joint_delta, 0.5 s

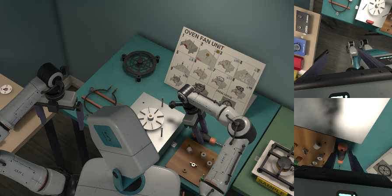R joints 112 24 -120 83 104 -93 -22, 496 -236 868, -10 -36 -93, 96 -29 0, 46. L joints 13 141 30 105 -26 107 -146, 249 277 1184, 0 0 -100, 0 -100 0, 128. Torso joints 268. Base. Camera -548 -152 2419, 61 10 -79, 17 -99 1

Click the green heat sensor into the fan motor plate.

R582495527466553414457500 L500500500499500500500500 B500500500
